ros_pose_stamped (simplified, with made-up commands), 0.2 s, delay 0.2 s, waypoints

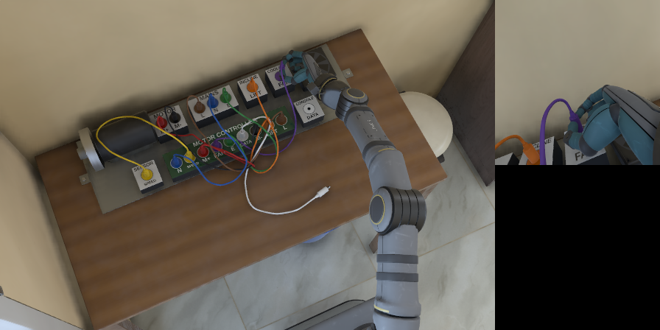R 748 -100 83, 50 74 -45, 84 -55 3, 3, tips 15 28 91, 15 49 92, 6 38 53. Base. Camera 90 265 1424, 32 -13 -94, -41 -91 -1
pose: {position: {x: 0.7477, y: -0.1003, z: 0.0832}, orientation: {x: -0.743, y: -0.412, z: -0.470, w: 0.238}}
gripper: {position: 0.0029}
thumb: {thumb_x: 0.0154, thumb_y: 0.0279, thumb_z: 0.0906}
index: {index_x: 0.0153, index_y: 0.0486, index_z: 0.0916}
middle: {middle_x: 0.0055, middle_y: 0.0382, middle_z: 0.0528}
base: {forward: 0.0000, left: 0.0000, turn_left: 0.000}

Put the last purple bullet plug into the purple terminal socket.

pose: {position: {x: 0.7496, y: -0.0974, z: 0.0651}, orientation: {x: -0.740, y: -0.409, z: -0.475, w: 0.243}}
gripper: {position: 0.0000}
thumb: {thumb_x: 0.0161, thumb_y: 0.0334, thumb_z: 0.0886}
index: {index_x: 0.0164, index_y: 0.0426, index_z: 0.0888}
middle: {middle_x: 0.0055, middle_y: 0.0373, middle_z: 0.0529}
base: {forward: 0.0002, left: -0.0006, turn_left: 0.000}
